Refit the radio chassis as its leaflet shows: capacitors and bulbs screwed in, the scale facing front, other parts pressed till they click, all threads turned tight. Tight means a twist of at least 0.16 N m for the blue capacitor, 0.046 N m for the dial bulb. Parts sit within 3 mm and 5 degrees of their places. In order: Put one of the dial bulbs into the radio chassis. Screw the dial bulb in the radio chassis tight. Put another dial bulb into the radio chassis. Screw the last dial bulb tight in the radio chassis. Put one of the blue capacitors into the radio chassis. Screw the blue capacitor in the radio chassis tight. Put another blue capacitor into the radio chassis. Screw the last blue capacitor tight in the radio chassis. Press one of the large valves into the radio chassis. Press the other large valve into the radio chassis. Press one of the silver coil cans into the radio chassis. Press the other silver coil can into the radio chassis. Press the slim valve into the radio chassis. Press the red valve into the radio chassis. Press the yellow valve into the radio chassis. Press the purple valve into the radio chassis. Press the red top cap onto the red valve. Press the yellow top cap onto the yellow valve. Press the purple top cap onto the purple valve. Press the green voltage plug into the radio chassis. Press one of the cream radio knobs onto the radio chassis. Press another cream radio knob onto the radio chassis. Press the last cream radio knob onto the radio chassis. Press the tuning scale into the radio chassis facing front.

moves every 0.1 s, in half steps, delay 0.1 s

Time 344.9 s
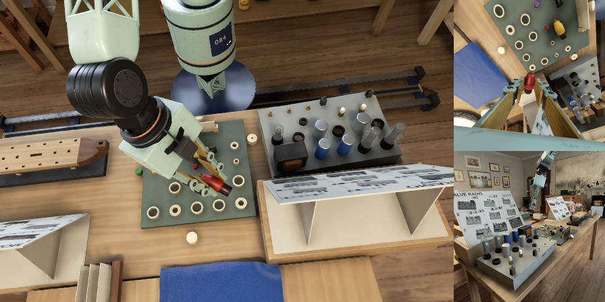C562 R480664319533594498548485587030e452524423

R619476560523460515500
R619480560521460519500
R619486560522462525500
R617490560521462527500
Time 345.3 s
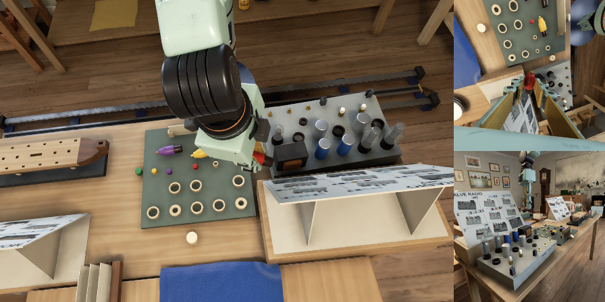C562 R505658332518596519524477594030e470526422

R615494559515464530500
R612496557511466533500
R610500553507470533500
R607504550506470536500
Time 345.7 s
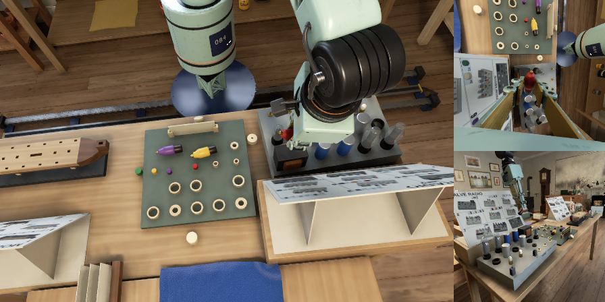C562 R526657343493596529507472596030e495532422

R605506550502472536500
R605510550498474537500
R603512550493474535500
R605518548490474536500
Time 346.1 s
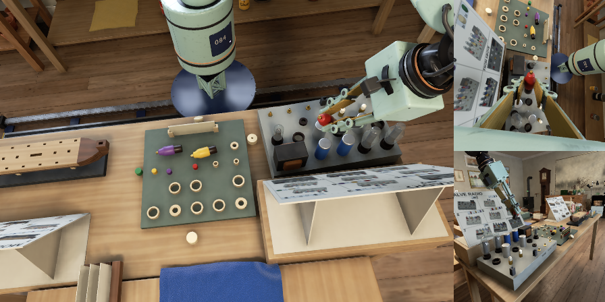C562 R549657354463589525495471596030e521540426

R607524552486474537500
R609528551480476538500
R608534554475476536500
R606544554475476532500
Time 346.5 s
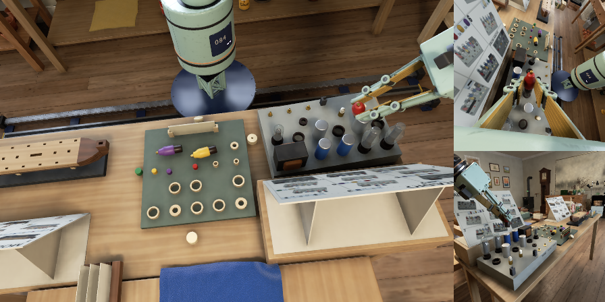C562 R575663366434575504483481597030e548551436

R600550553474478528500
R582554546475482524500
R565556538479486518500
R545556527483490511500
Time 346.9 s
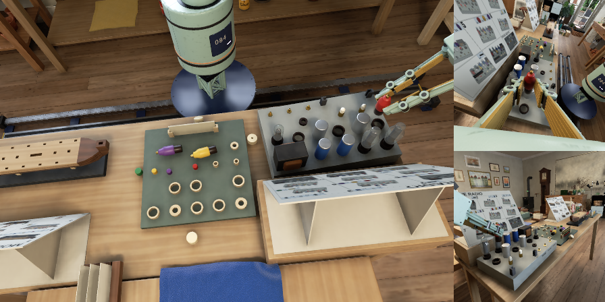C562 R595673376421559481472494596030e572566450

R531554519489492506500
R518550511494494503500
R509544507
R505534503500500498500
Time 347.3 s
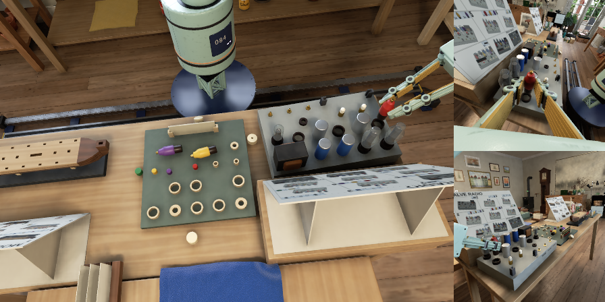C562 R600683380420552472467499594030e582577455

R502522502
R500512500
hold
hold
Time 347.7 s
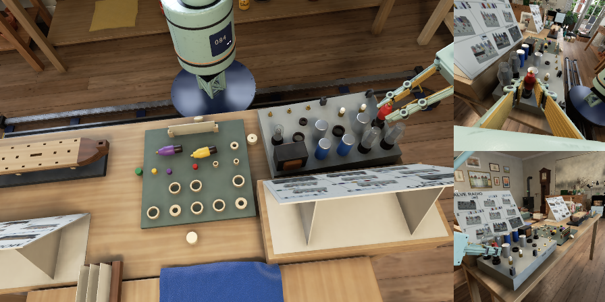C562 R601689380420553472467500594030e583580454

hold
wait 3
R500502500
R502506498
R501508496
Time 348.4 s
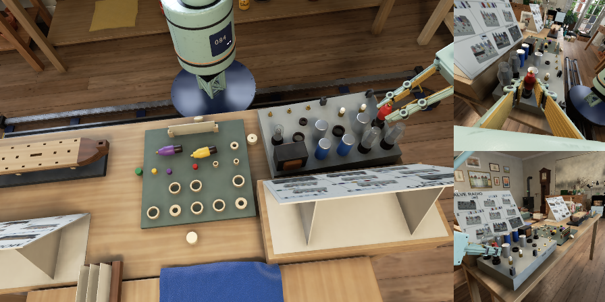C562 R601689380420553472467500594030e583580454

R501510496
R500508498
R500508500
R500508500
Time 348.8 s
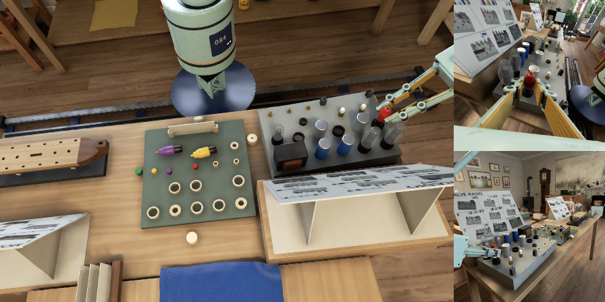C562 R601691379420553472467500594030e584582454

R502510500
R500508500
hold
hold
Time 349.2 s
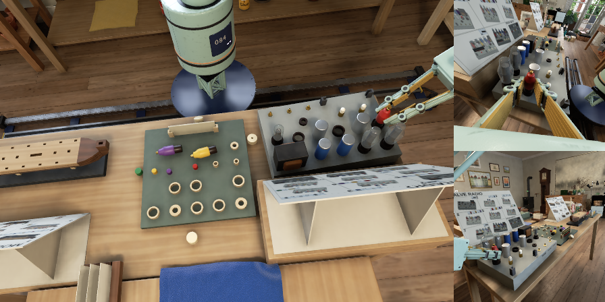C562 R601693379420553472467500594030e584583453

hold
R500504500
R500510500
R500514500
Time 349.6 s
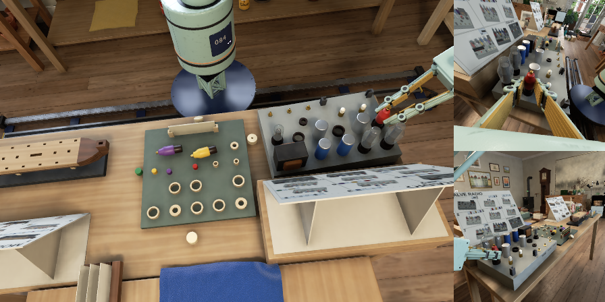C562 R601693379420553472467500594030e584583453

R500516500
R500518500
R500520500
hold
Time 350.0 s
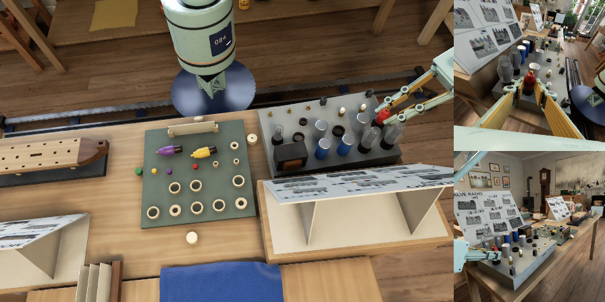C562 R601694379419552472467500594030e585585453

hold
hold
R500512500
R500504500
R500500500
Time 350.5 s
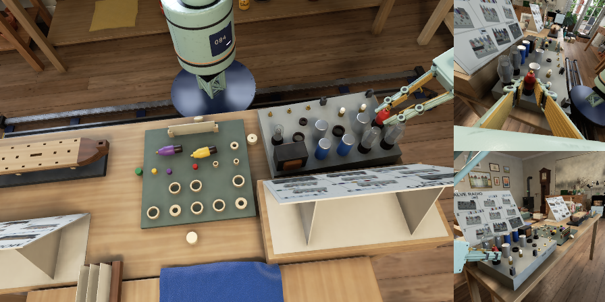C562 R601694380419552472467500594030e585585453

R500496500
hold
hold
hold
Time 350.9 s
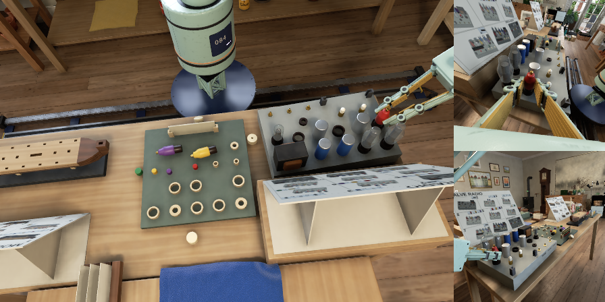C562 R601694379420553472467500594030e584583453

R500500500500500500500
hold
hold
hold
R500500500500500500511
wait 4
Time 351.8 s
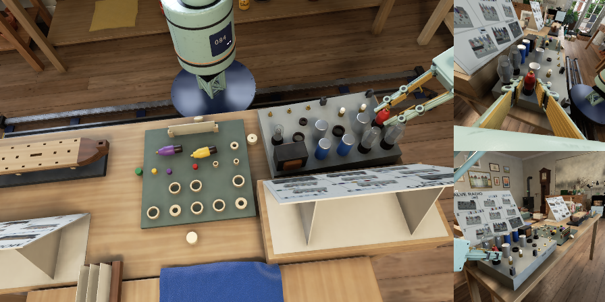C562 R601694379420553472467500594041e584583453

hold
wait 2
R509492503
R519484507
R527478514
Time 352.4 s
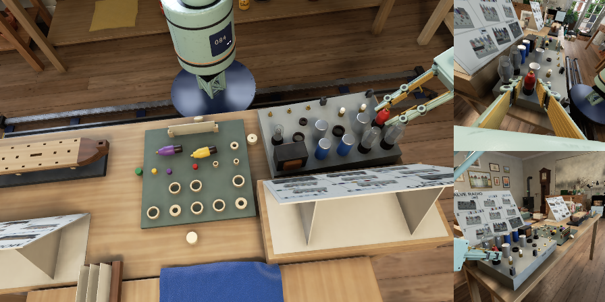C562 R602693380420553472467500594041e584583453

R527474518
R515462530
R499452545
R491440558
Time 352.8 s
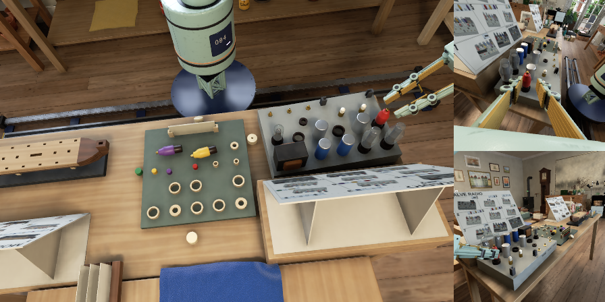C562 R607687384420553472467500594041e586581457

R490438564
R489442558
R493454546
R497470531
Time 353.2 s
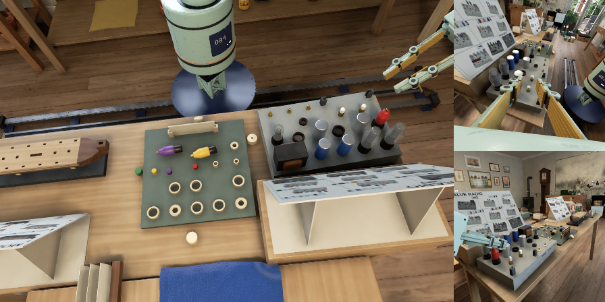C562 R604673398421554471466501594041e582566467

R497482519
hold
R498498502
hold
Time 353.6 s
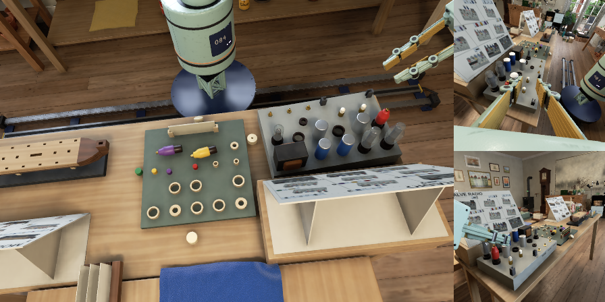C562 R604669401421554472467500594041e581562469

R500500500
hold
hold
B498498500
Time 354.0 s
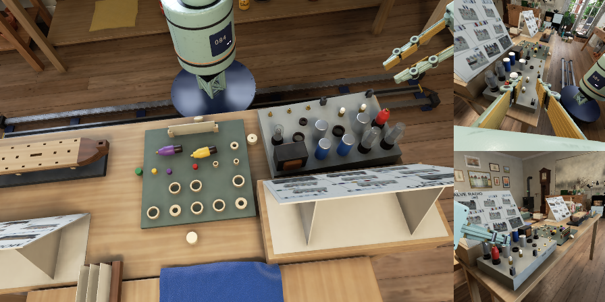C562 R604669401420553472467500594041e581562469

B493490500
B485480500
B476470501
B470461501
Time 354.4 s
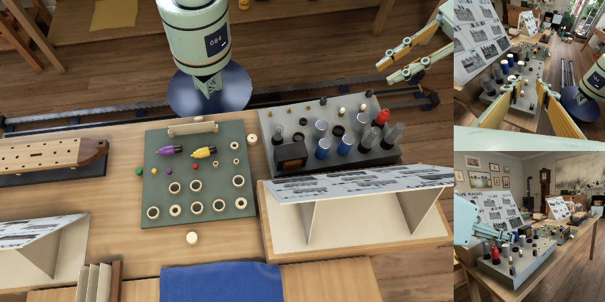C562 R597670401420553473467500595041e576563468

B465455501
B462452501
B462451501
B463453501
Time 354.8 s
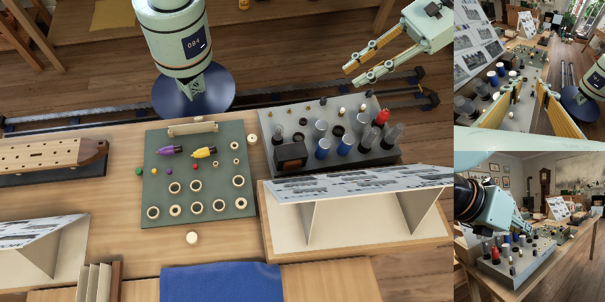C562 R572669399420553472467500594041e552563467

B466456501
B471462501
B476470500
B484479500
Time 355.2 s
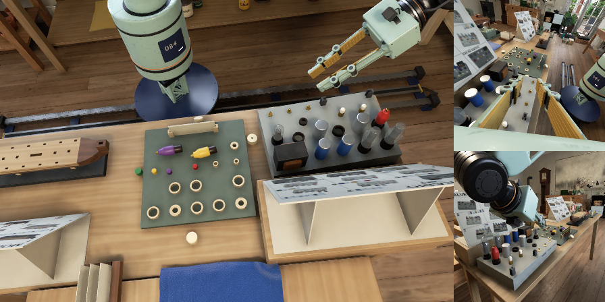C562 R549669397420553472467500594041e528562465

B492489500
hold
hold
hold
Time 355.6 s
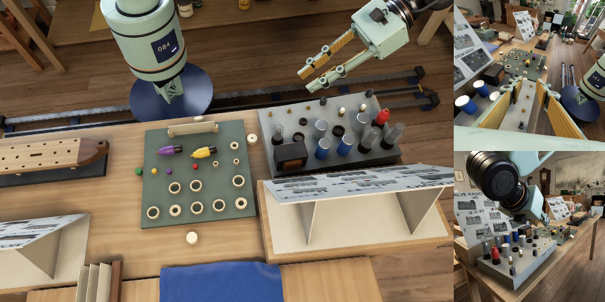C562 R544669397420554472467500594041e520562464

hold
hold
R495496497504502499503
R491494493512502500500
R479492485522504499500
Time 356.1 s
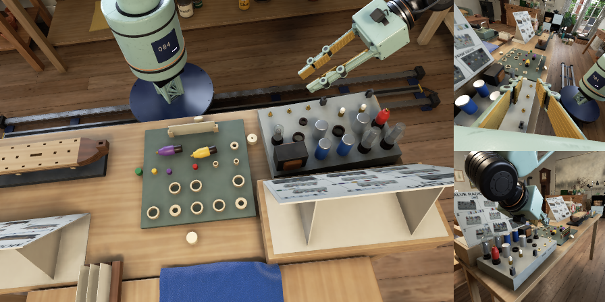C562 R544669396420554473467499594043e521562464

R473492480532508497500
R459490472543512493500
R450492467553514488500
R442492465558516483500
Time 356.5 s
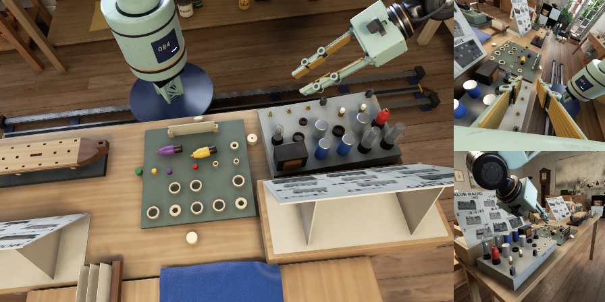C562 R538667392421560489471478593044e515561454

R440494465559518476500
R435498464558518470500
R434496464555520467500
R434498464552520459500
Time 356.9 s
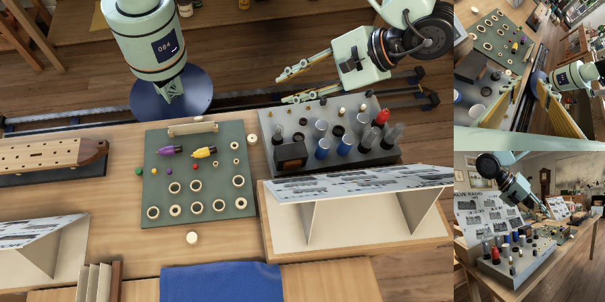C562 R527666386430568521474449582044e500561434

R432500466547522454500
R430500469539524451500
R432502468533524450500
R432504470526526447500
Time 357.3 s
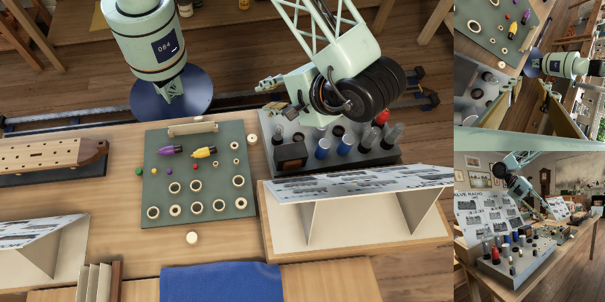C562 R511666378461572557463431562044e478558416

R431508471521528444500
R429508473513530441500
R429512473505534442500
R425516475495536444500
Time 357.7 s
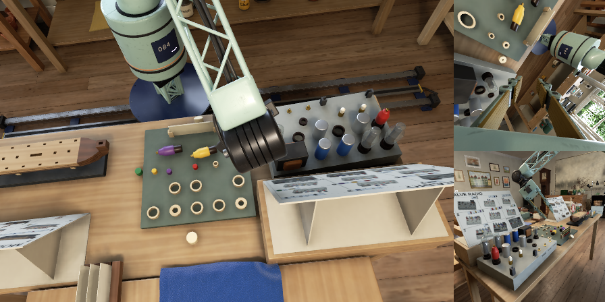C562 R496668372502569572447439559044e451552404

R423520474490536447500
R424526478482538450500
R422540478475542455500
R420550482470542462500
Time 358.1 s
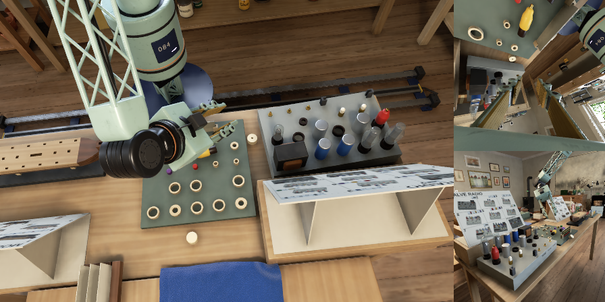C562 R482672367542563565444461573044e421543401

R424564484467540471500
R441572487473534482500
R460570492481524493500
R479566495488512500500
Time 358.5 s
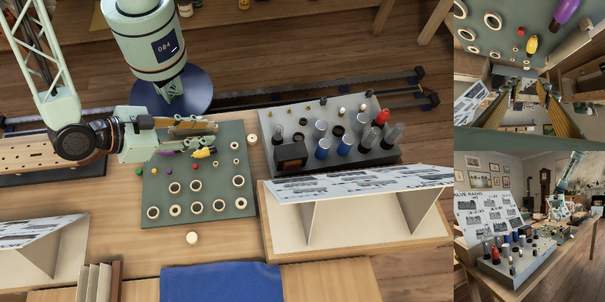C562 R466684364575557535463492592044e398540401

R488556500494504503500
R496542501497502505500
R500526500
R500514500
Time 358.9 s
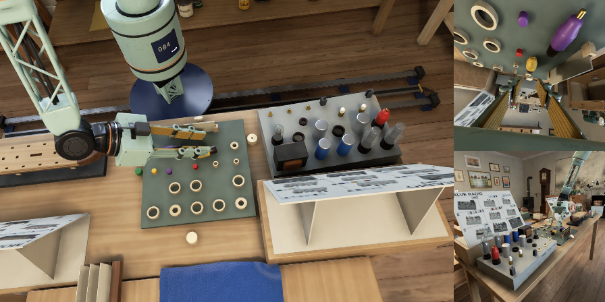C562 R461699363579556524471500596044e395546396

hold
hold
hold
hold
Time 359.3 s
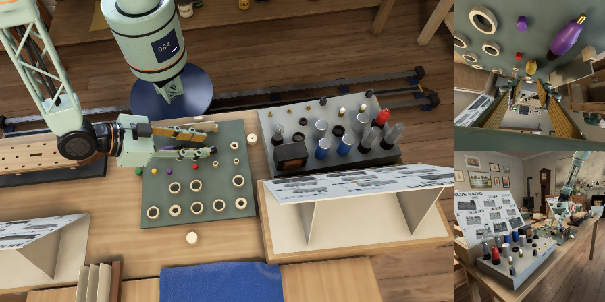C562 R461700363579557524471500596044e395546396

hold
hold
R500506500
R500512500
R500522500
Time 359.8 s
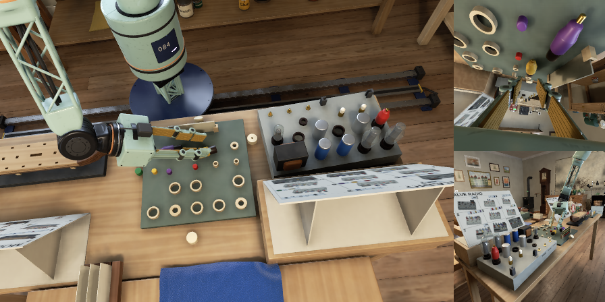C562 R461701363578558523471500596044e395546396

R500528500
R500532500
R500532500500498500500
R500524500
